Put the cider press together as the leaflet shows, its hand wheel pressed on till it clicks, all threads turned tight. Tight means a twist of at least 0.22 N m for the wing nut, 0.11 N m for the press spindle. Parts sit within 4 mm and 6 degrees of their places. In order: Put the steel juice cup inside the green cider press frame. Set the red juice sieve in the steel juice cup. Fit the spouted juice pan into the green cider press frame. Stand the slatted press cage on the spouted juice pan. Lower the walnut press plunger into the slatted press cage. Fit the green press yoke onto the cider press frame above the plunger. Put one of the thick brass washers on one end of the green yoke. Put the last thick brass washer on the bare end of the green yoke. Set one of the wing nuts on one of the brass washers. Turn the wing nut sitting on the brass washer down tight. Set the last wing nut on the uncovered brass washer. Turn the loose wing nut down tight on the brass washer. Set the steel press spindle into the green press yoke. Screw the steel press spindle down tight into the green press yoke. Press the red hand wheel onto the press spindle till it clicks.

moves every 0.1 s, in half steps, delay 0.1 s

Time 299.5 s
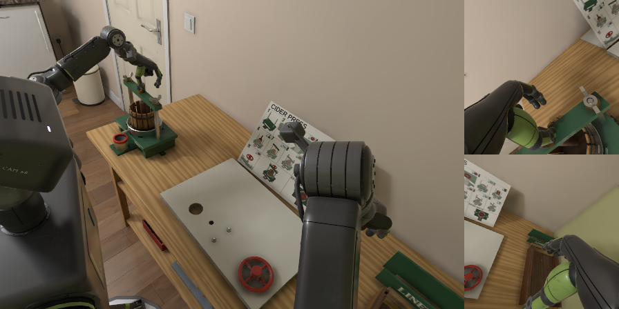C542 R554600314499600500590501543096t515488623i521606624m504606625r487607622l472604602e519590240 L431646499500600499421499439045t519481624i524421625m507420625r490460566l479461560e364625433

L491502535t494502500
L514498533t493498500
L530498524t494493500
L539498505t497490500
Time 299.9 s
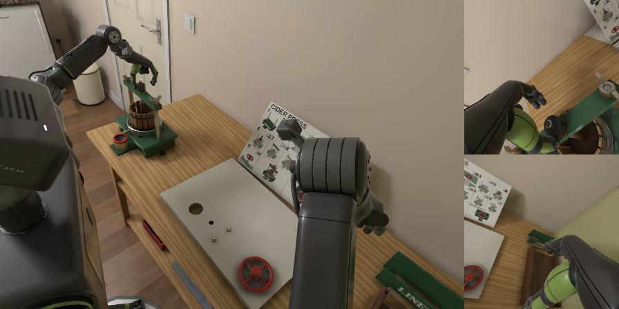C542 R553600315500600499590501543096t515488623i521606624m504606625r487607622l472604602e519590240 L426647506500600498421499438060t517495624i524421625m507420625r490460566l479461560e367624435

L542498487t502488500
L535496467t507488500
L524496455t513490501
L502496451t518498502
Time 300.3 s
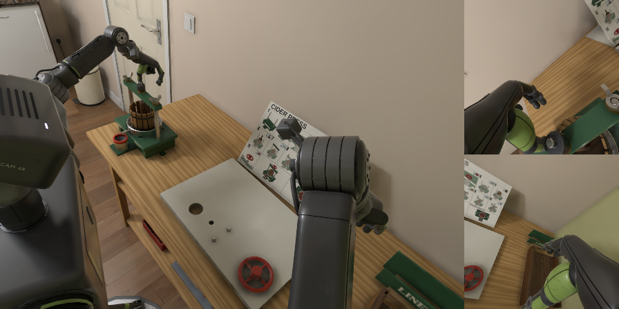C542 R553600316500600499590501543096t515488623i521606624m504606625r487607622l472604602e519590240 L432647507500600498421499439047t500482622i524421625m507420625r490460566l479461560e369624437

L478498458t518508503e467512481
L458500483t510511502e473512484
L457500509t505510501e488506492
L471500528t499507500e505498503
